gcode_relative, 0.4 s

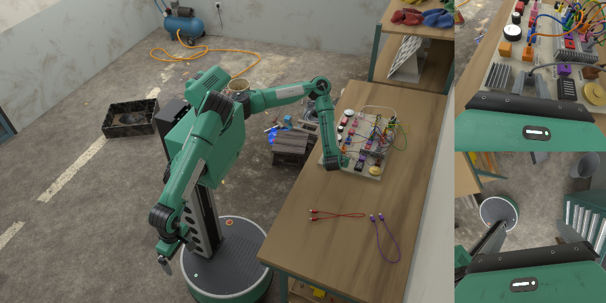R 263 -537 420, 0 0 -100, 0 -100 0, 110. L 529 454 60, -1 82 -57, 100 0 -1, 24. Base. Camera 823 -962 1471, -42 60 -68, 87 48 -12

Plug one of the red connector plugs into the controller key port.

T1 G91 G1 X-1.2 Y-0.4 Z0.1
T2 G91 G1 X-0.1 Y-2.2 Z2.4 A-0.2 B-0.3 C0.1 S23.8
